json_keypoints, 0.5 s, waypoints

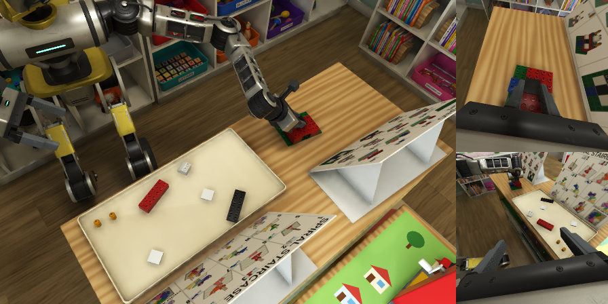R 362 -43 238, 31 76 -57, 95 -25 19, 110. L 466 604 55, -1 72 -69, 100 1 -1, 31. Camera 973 78 902, -48 27 -83, 44 90 4
{"right": {"points": [325.1, -133.8, 307.1, 300.7, -26.8, 226.0, 424.2, -59.1, 250.4]}, "left": {"points": [467.5, 517.3, 137.6, 491.4, 604.2, 54.4, 440.8, 603.9, 55.0]}}

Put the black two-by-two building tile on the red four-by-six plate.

{"right": {"points": [325.1, -133.8, 307.1, 300.6, -26.8, 226.0, 424.2, -59.0, 250.4]}, "left": {"points": [467.0, 516.7, 134.2, 475.6, 603.5, 51.3, 455.6, 603.4, 51.5]}}
